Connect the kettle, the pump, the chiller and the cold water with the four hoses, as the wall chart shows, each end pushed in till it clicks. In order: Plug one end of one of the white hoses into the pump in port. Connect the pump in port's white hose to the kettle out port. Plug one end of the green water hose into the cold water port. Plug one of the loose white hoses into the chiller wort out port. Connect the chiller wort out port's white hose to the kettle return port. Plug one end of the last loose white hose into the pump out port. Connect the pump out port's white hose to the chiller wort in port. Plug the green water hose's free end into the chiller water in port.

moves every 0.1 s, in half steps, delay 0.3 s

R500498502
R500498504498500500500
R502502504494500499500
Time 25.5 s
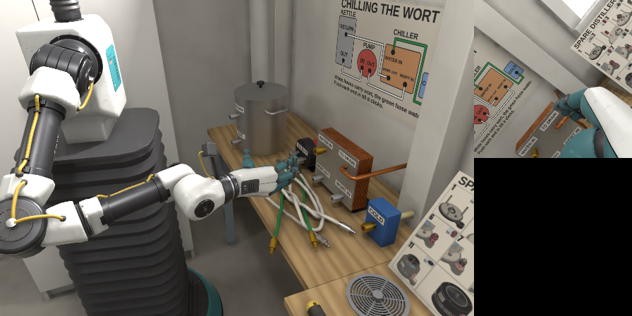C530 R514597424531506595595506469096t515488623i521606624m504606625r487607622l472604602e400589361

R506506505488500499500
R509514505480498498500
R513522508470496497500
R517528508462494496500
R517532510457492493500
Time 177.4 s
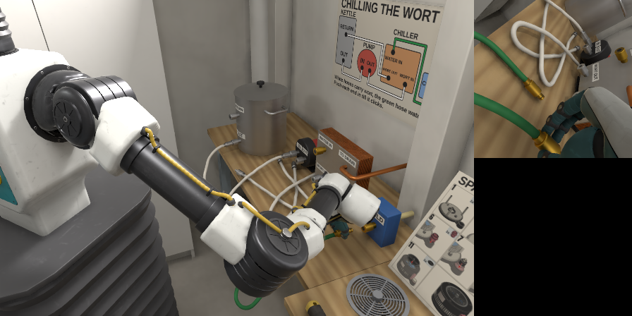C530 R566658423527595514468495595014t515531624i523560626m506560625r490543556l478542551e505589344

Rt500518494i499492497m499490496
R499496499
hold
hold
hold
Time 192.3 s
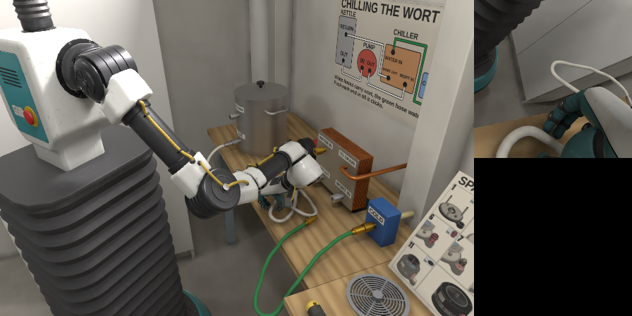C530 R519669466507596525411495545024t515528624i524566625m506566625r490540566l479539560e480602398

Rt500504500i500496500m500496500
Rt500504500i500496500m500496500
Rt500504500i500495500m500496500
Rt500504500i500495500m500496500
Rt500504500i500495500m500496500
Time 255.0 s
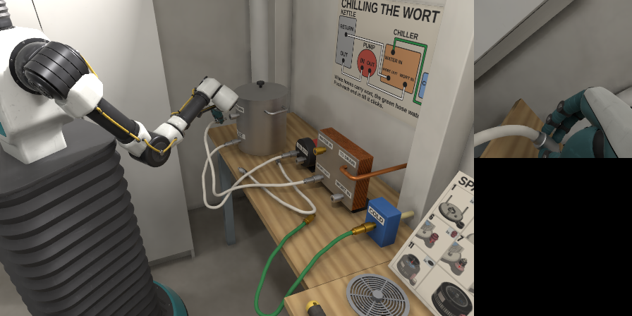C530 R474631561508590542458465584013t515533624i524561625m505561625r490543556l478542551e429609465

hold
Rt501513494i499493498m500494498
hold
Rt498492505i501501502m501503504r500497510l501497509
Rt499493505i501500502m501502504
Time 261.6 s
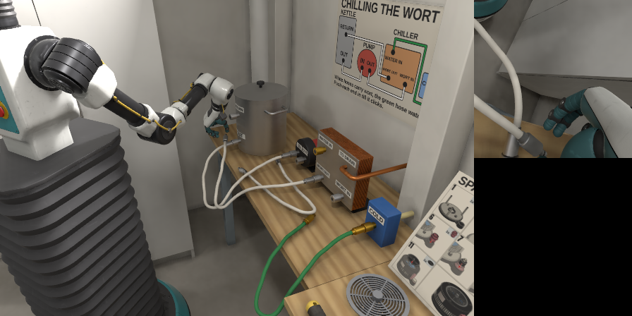C530 R475650566537583541407537509031t515524624i524570626m506569626r491540566l479539560e431602486

R503514505
R502506504
hold
hold
Rt500505500i500494500m500494500
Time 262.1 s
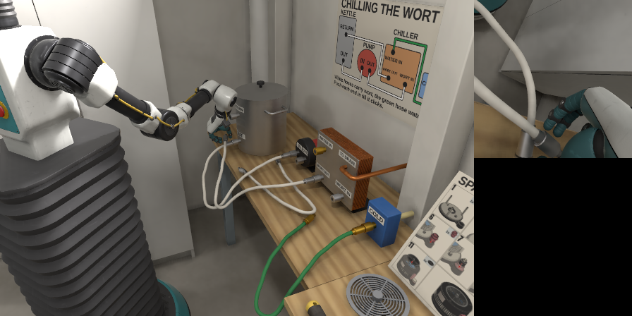C530 R477656568537584540407537510031t515524624i524570626m506569626r491540566l479539560e433599488

hold
Rt500505500i500494500m500494500
Rt500505500i500494500m500494500
Rt500504500i500494500m500494500
Rt500499500i500493500m500499500
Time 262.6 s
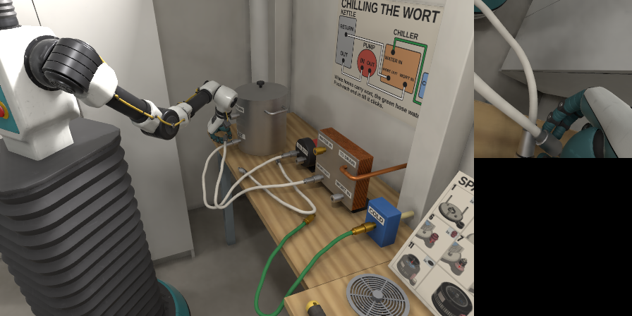C530 R477656568537584540408537510020t515529624i524564626m506564626r491540566l479539560e433599488

Rt501507498i499496499m500497498
Rt502520494i498493497m500492496r500500498l500501498
Rt503530489i498489495m499487494r500500497l500500497
Rt503530487i498487494m499486493
Rt503530488i498485494m499485493r500500497l501500497
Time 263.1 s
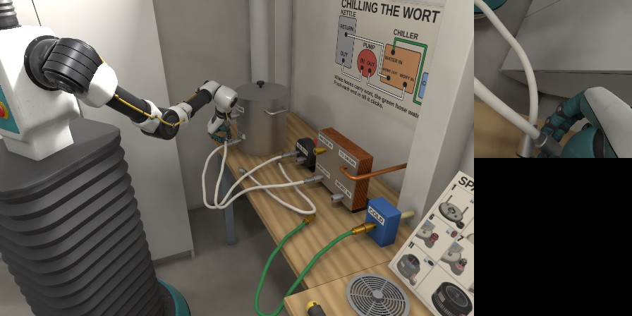C530 R477657568537584540407537510015t515530624i523559626m506560625r491540565l479539559e433599488

Rt503529488r500500497
Rl501501498
Rr499500497l500500498
hold
R496492499r500501497l500500498
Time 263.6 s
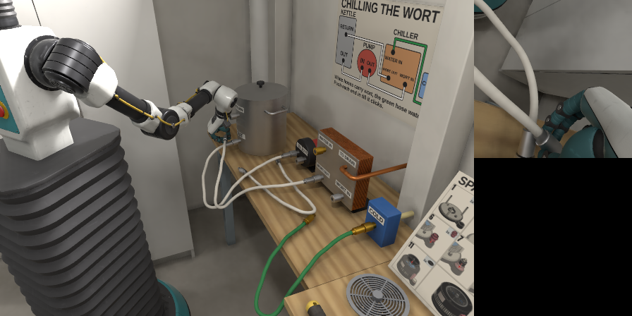C530 R477657568537584540407537510013t515532624i525559625m507560625r491540561l479540555e433599488

R489476498500502500500
R481458497502506504500
R480460496502514510500r499501499l500501499
R484472494502518515500
R488480492504520517500
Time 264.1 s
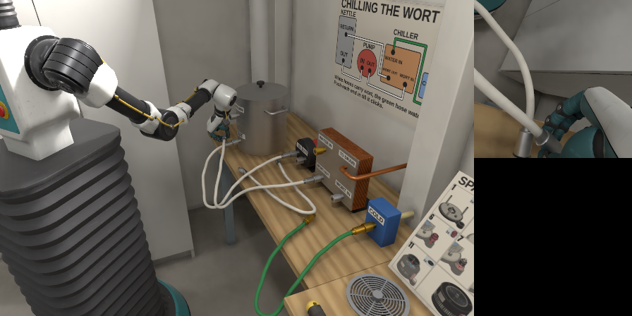C530 R476653567537584540407536512013t515532624i525559625m507560625r491541557l479540552e432601487

R490480494505522515500r500501499l500501499
R488480492505522515500
R488480492507522517500
R488480492507522517500
R488482492507522517500
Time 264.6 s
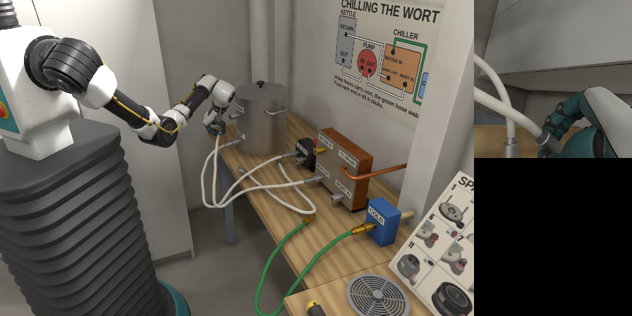C530 R472647566532587537407522530013t515532624i525559625m507560625r490542556l478541551e432604482

R488480492508522515500
R488482492509522514500
R490482494508522512500
R494480495507522514500
R497480495507520514500
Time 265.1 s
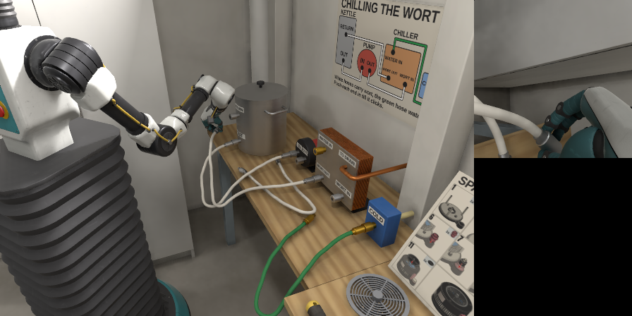C530 R470643564527589537413506550013t515532624i525558625m507560625r490542556l478542551e431609475

R500482494505520512500
R502482494504522511500
R504480495504520511500
R502480494505520512500
R504480495505520512500t505530487i497488495r500501500
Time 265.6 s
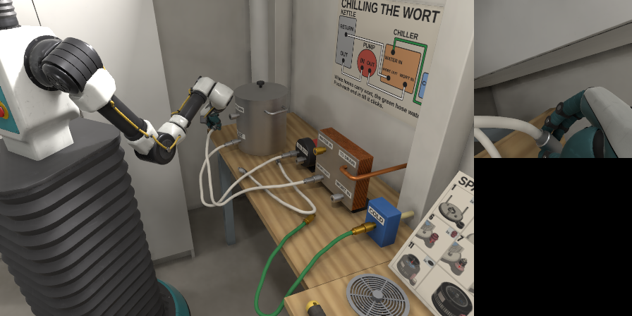C530 R470639562524590537425493565012t515532624i525558625m507560625r490542556l478542551e431612470

R504482495504522511500
R504482495505520510500
R502482494506520511500
R504480495506520511500
R506484500505518510500
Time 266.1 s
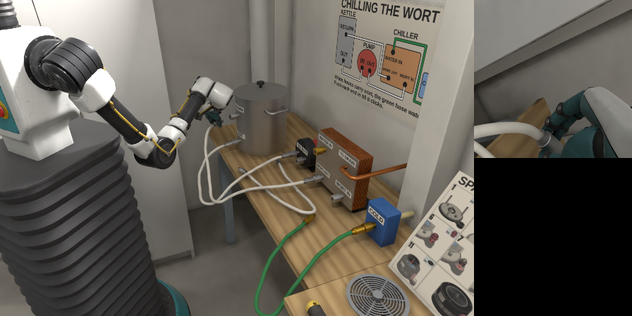C530 R471635561521591536439483578012t514532624i524557625m507561625r490543556l478542551e432613466

R509486502504516511500
R512488505504514511500
R512488505503512508500
hold
hold
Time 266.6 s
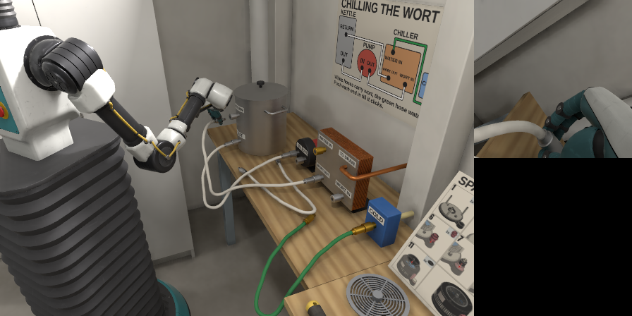C530 R474632561517591537454474585011t515532624i524557625m507561625r490543556l478542551e433614463

Rt505529488m498483492
hold
hold
hold
hold
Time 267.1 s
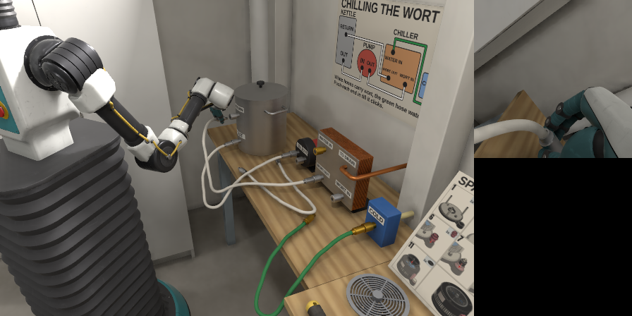C530 R475631562517591538457472586011t516533624i524557625m505560625r490543556l478541551e433614463

hold
R497496500t502529488m501485493
hold
hold
Rt501520491i498491497m499489495
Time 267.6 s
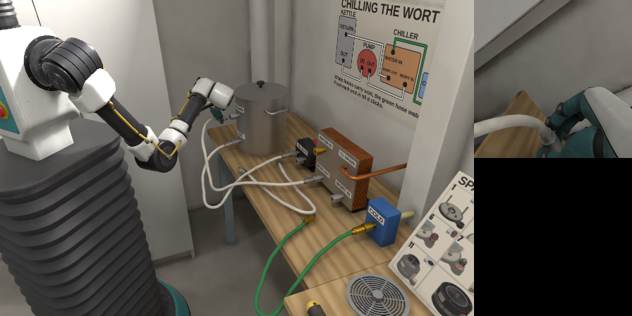C530 R475631562517591538457472586010t518533624i524557625m505560625r490543556l478542551e433614463

Rt501512494i498492497m499495498
Rt500508497i499493498m499496500
Rt500509496i499493498
Rm500495499
R498496499499502502500t501511496i498493498m500495498
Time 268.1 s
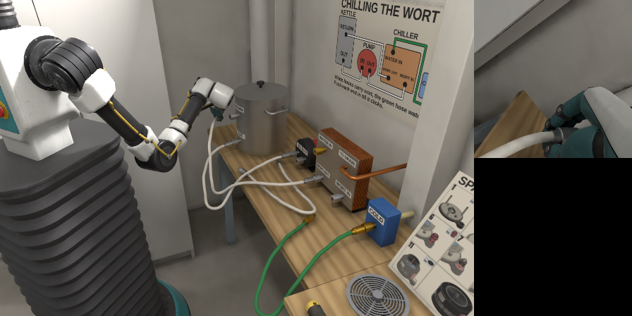C530 R475631562517591538457473586000t517545621i523553624m506551622r490543556l478541551e433614463

R494498498498506506500
R490502494495510512500i498492497m500495497
R487504491492512515500t501513495
R488502492492512515500m499494498
R490502494492512515500
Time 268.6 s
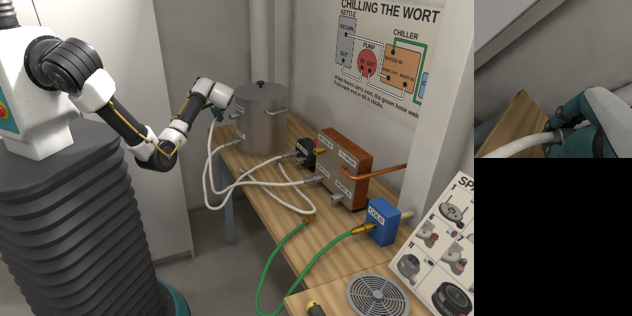C530 R474632561513593534463472589000t516544622i523552624m506550623r490543556l478541551e433614463

R490502494492512515500
R491504495491512516500m500494497
R493502496491512516500
R494502498492514515500i498492497
R495502496492514515500
